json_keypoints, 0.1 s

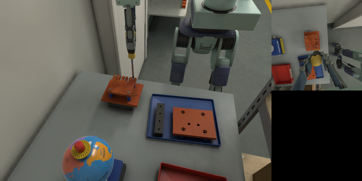R 417 -336 275, 1 -1 -100, -100 -8 -1, 31. Base. Camera 902 -241 589, -65 -12 -75, -14 99 -3
{"arm": {"points": [416.7, -334.5, 395.1, 442.8, -334.0, 275.3, 392.0, -337.9, 275.0]}, "base": [0.0, 0.0, 0.000]}

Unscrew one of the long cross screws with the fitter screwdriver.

{"arm": {"points": [416.2, -336.0, 395.2, 436.1, -344.9, 275.4, 397.5, -328.8, 275.1]}, "base": [-0.1, 0.0, 0.000]}
